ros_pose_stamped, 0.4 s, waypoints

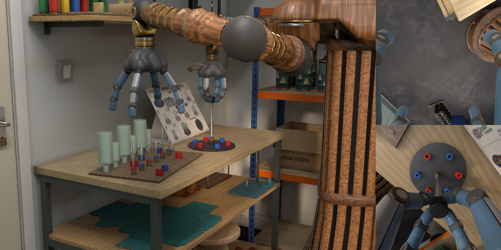R 497 -422 1051, 0 -1 -100, -21 -98 1, 27, tips 0 -23 178, 24 1 179, 0 24 178, -23 0 178. L 503 445 1136, 0 0 -100, 0 -100 0, 195, tips 0 110 179, 110 0 179, 0 -110 179, -110 0 179. Base. Camera -25 1847 1357, 27 -95 -18, -96 -27 0
right_pose: {position: {x: 0.4968, y: -0.4217, z: 1.0514}, orientation: {x: 0.995, y: -0.104, z: -0.002, w: 0.005}}
right_gripper: {position: 0.0272}
right_thumb: {thumb_x: 0.0000, thumb_y: -0.0233, thumb_z: 0.1779}
right_index: {index_x: 0.0243, index_y: 0.0006, index_z: 0.1787}
right_middle: {middle_x: 0.0004, middle_y: 0.0235, middle_z: 0.1781}
right_ring: {ring_x: -0.0225, ring_y: -0.0001, ring_z: 0.1783}
left_pose: {position: {x: 0.5027, y: 0.4453, z: 1.1355}, orientation: {x: -1.000, y: 0.000, z: 0.001, w: 0.000}}
left_gripper: {position: 0.1954}
left_thumb: {thumb_x: 0.0000, thumb_y: 0.1097, thumb_z: 0.1788}
left_index: {index_x: 0.1098, index_y: 0.0000, index_z: 0.1788}
left_middle: {middle_x: 0.0000, middle_y: -0.1097, middle_z: 0.1789}
left_ring: {ring_x: -0.1098, ring_y: 0.0000, ring_z: 0.1788}
base: {forward: 0.0000, left: 0.0000, turn_left: 0.000}

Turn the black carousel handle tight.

right_pose: {position: {x: 0.4971, y: -0.4204, z: 1.0515}, orientation: {x: 0.980, y: 0.197, z: -0.002, w: 0.001}}
right_gripper: {position: 0.0325}
right_thumb: {thumb_x: 0.0000, thumb_y: -0.0256, thumb_z: 0.1781}
right_index: {index_x: 0.0273, index_y: 0.0004, index_z: 0.1792}
right_middle: {middle_x: 0.0006, middle_y: 0.0265, middle_z: 0.1787}
right_ring: {ring_x: -0.0255, ring_y: 0.0000, ring_z: 0.1789}
left_pose: {position: {x: 0.5029, y: 0.4455, z: 1.1354}, orientation: {x: -1.000, y: 0.000, z: 0.001, w: 0.000}}
